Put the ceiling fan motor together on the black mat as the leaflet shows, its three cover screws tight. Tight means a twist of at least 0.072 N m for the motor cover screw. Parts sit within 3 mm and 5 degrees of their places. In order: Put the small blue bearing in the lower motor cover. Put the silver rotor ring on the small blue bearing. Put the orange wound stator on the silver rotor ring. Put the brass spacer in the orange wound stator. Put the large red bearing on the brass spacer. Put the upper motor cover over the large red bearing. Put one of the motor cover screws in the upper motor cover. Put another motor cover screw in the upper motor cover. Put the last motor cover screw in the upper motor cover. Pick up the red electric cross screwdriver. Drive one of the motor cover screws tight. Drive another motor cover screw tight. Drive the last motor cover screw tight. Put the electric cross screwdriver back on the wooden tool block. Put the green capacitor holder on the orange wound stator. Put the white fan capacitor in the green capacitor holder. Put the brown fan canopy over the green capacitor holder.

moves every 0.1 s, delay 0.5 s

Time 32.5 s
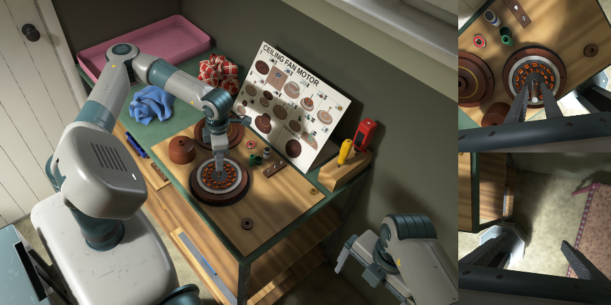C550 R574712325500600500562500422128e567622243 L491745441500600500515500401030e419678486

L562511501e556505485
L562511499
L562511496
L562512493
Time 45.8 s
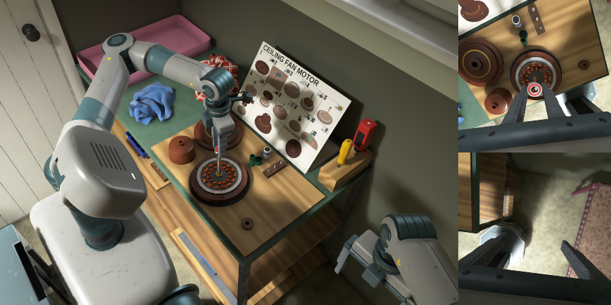C550 R574712325500600500562500422128e567622243 L491729442500600501539500408034e420669486

L499505499
L499511499
L498517499
L499521500
L499528500
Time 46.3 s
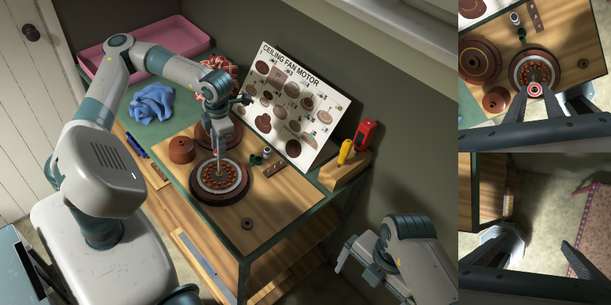C550 R574712325500600500562500422128e567622243 L491729441500600500539500408034e420670486

L499536500
L499541499
L499542499
L499538499e500520499
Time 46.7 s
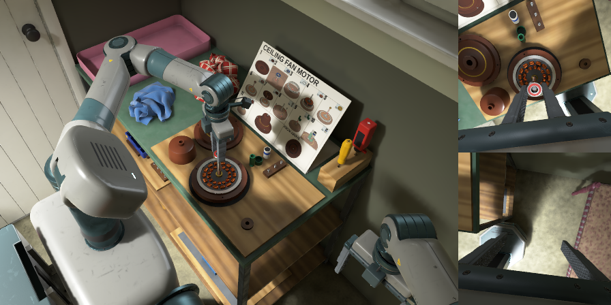C550 R574712325500600500562500422128e567622243 L491733441500600500539500408034e420671486

L499531499e500515499
L499519499e499509500
Le500504500
hold
